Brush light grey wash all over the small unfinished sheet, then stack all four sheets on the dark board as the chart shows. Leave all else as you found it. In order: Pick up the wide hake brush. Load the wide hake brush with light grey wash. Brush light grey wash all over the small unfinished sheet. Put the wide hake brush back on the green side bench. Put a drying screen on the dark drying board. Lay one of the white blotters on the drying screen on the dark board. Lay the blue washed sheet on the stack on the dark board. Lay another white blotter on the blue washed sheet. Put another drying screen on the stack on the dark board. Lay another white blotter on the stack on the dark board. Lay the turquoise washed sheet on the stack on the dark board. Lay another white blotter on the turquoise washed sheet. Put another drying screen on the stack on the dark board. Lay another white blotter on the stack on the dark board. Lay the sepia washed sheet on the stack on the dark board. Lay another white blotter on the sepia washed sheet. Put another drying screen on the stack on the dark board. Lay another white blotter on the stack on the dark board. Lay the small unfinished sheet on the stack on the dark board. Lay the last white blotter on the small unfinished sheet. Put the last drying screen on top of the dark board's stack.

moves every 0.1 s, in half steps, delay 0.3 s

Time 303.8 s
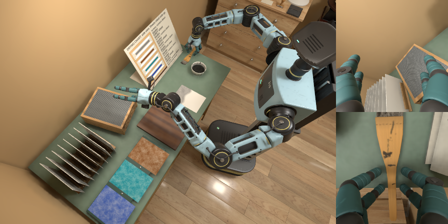C564 R556756497500600500416500554030t518475630i519521630m481520630r481480630e631684498 L462686363411528537544577547112t519566631i519434631m481434631r481566631e563701296

R502510501t501488505i500521507m500519506r500483506
Rt501486506i500524507m500522506r500480506
Rt500493502i500510502m500511502r500479505
Rt500494501m500501500r500479505
Rm500497500r500492502
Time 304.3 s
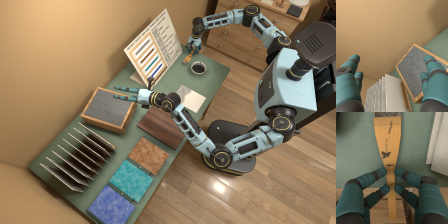C564 R556756497500600501416500554025t519479631i519520631m481521631r481487628e631684498 L462686363411528537544577547112t519566631i519434631m481434631r481566631e563701296

Ri500502500m500497499r500497501
R504508500m500497499r500498501
R503496499i500501500m500496499r500499501
R510490513502498501500m500498500
R523490533502496501500i500499500m500499500r500499500
